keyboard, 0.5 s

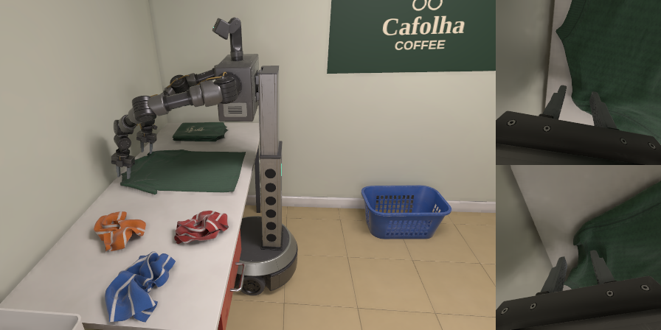R -671 879 1940, -18 98 3, 97 18 -13, 43. L -713 878 1625, -19 98 3, 97 19 -13, 43. Base. Camera 1723, -2 46 89, 100 4 0

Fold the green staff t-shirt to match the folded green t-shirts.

R> d22 r57 w9 i1 q9 l1 z3 L> d17 r56 s19 i1 q9 l1 z3
